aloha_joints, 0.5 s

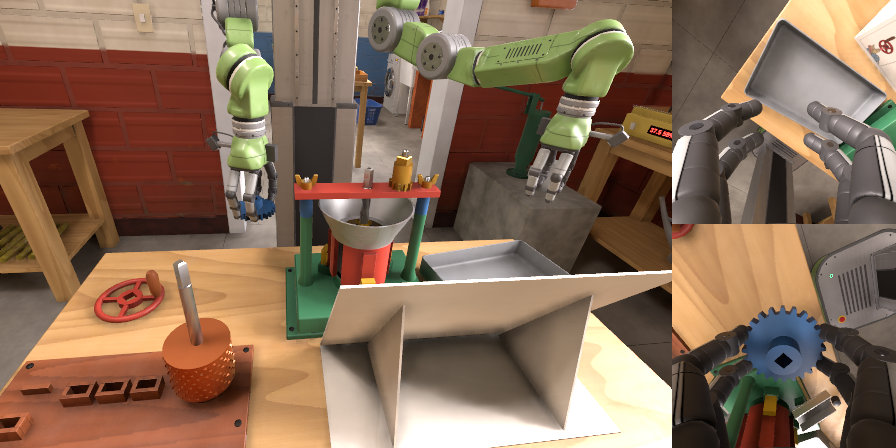R joints -7 -34 62 74 134 128 -17, 401 -159 157, -1 -1 -100, -93 36 0, 63, tips 19 -40 146, 18 39 146, -18 39 146, -18 -40 146. L joints 31 -5 68 41 133 130 -127, 472 432 221, 0 0 -100, 65 -76 0, 43, tips 18 30 147, 18 -29 146, -18 -29 146, -18 29 147. Torso joints 796. Base. Camera 1051 -90 490, -85 14 -50, 13 99 5
[0.540, -0.092, 1.183, 0.709, 2.324, 2.263, -2.223, 0.34, 0.018, 0.030, 0.147, 0.018, -0.029, 0.146, -0.018, -0.029, 0.146, -0.018, 0.029, 0.147, -0.123, -0.596, 1.088, 1.285, 2.341, 2.231, -0.305, 0.50, 0.019, -0.040, 0.146, 0.018, 0.039, 0.146, -0.018, 0.039, 0.146, -0.018, -0.040, 0.146, 0.796, 0.000, 0.000, 0.000]

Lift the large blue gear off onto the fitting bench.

[0.540, -0.092, 1.183, 0.709, 2.324, 2.263, -2.223, 0.33, 0.018, 0.029, 0.147, 0.018, -0.029, 0.146, -0.018, -0.029, 0.146, -0.018, 0.029, 0.147, -0.110, -0.477, 0.762, 1.233, 2.558, 1.839, -0.044, 0.38, 0.018, -0.016, 0.141, 0.018, 0.005, 0.137, -0.018, 0.004, 0.137, -0.018, -0.005, 0.137, 0.796, 0.000, 0.000, 0.000]
